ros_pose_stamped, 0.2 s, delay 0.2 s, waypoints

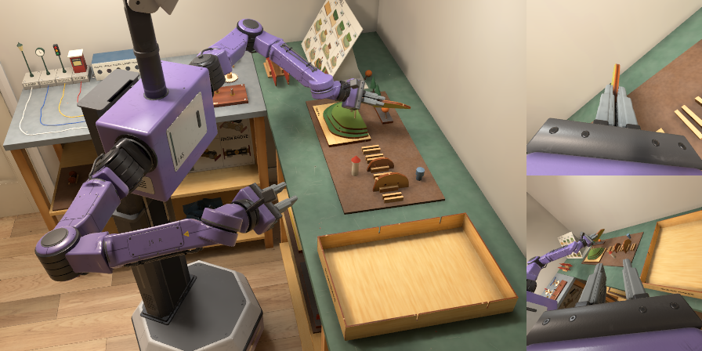R 504 -215 1215, 32 90 -30, 81 -42 -40, 30. L 568 508 1012, 86 38 -35, 3 -71 -70, 7. Base. Camera 832 -1014 2053, -32 67 -67, 92 38 -6
right_pose: {position: {x: 0.5044, y: -0.2146, z: 1.2149}, orientation: {x: -0.744, y: -0.314, z: -0.397, w: 0.436}}
right_gripper: {position: 0.0296}
left_pose: {position: {x: 0.5684, y: 0.5079, z: 1.0118}, orientation: {x: -0.803, y: 0.174, z: -0.461, w: 0.336}}
left_gripper: {position: 0.0075}
base: {forward: 0.0000, left: 0.0000, turn_left: 0.000}

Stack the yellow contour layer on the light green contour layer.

right_pose: {position: {x: 0.5047, y: -0.2143, z: 1.2151}, orientation: {x: -0.746, y: -0.314, z: -0.396, w: 0.434}}
left_pose: {position: {x: 0.5162, y: 0.5298, z: 0.9918}, orientation: {x: -0.703, y: 0.309, z: -0.494, w: 0.407}}
left_gripper: {position: 0.0003}
